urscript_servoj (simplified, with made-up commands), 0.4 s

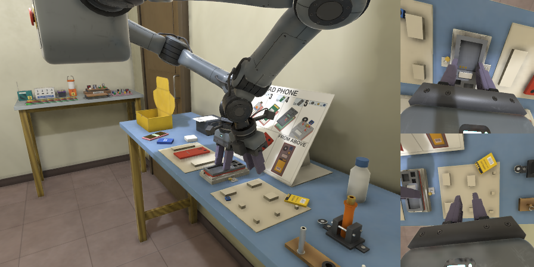R joints 83 47 -125 121 -43 -43 -35, 401 -208 1051, 39 4 -92, 10 -100 0, 26. L joints 68 1 -105 62 -71 -4 151, 427 -2 977, -17 0 -99, 2 100 0, 43. Torso joints 672. Base. Camera -99 -757 1382, 48 83 -30, 86 -50 -2
right: servoj([1.4492, 0.8286, -2.1733, 2.1169, -0.7427, -0.7566, -0.6193])
right: rq_move(184)
left: servoj([1.1796, 0.0214, -1.8347, 1.0833, -1.2347, -0.0731, 2.6340])
left: rq_move(138)
set_torso([0.672])
set_base([0.000, 0.000, 0.0000])

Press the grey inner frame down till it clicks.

right: servoj([1.4538, 0.8307, -2.1716, 2.1232, -0.7514, -0.7558, -0.6130])
left: servoj([1.1714, 0.0247, -1.8385, 1.0790, -1.2273, -0.0781, 2.6236])
left: rq_move(139)
set_torso([0.670])
set_base([0.000, 0.000, -0.0005])
